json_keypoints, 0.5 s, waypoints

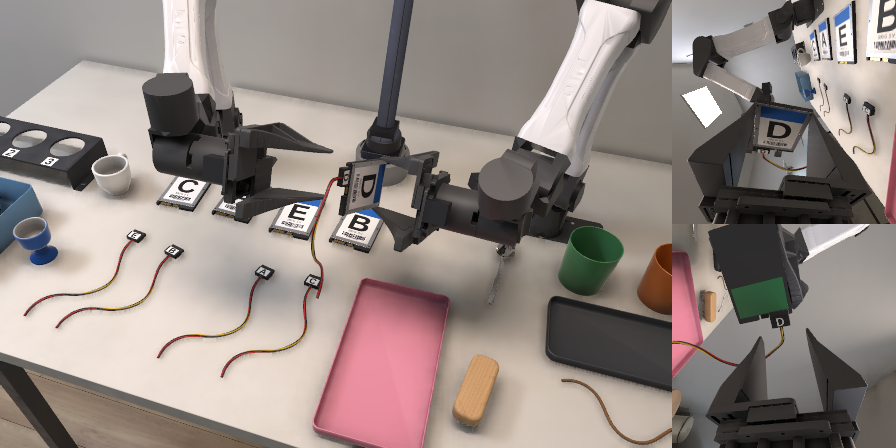R 312 -14 225, 2 100 3, -47 -2 88, 55. L 231 53 159, -14 -99 -8, 47 0 -88, 69. Camera 829 167 659, -69 -21 -69, -30 95 1
{"right": {"points": [309.7, -133.7, 220.8, 329.7, -13.0, 191.7, 294.8, -14.5, 257.9]}, "left": {"points": [247.5, 171.2, 169.0, 251.7, 52.9, 120.2, 209.5, 52.6, 198.6]}}

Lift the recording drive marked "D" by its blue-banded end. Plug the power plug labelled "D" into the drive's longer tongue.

{"right": {"points": [332.6, -214.0, 225.6, 375.9, -99.6, 196.5, 340.9, -94.1, 262.4]}, "left": {"points": [259.4, 174.6, 183.0, 265.8, 63.6, 123.0, 229.7, 52.2, 192.3]}}
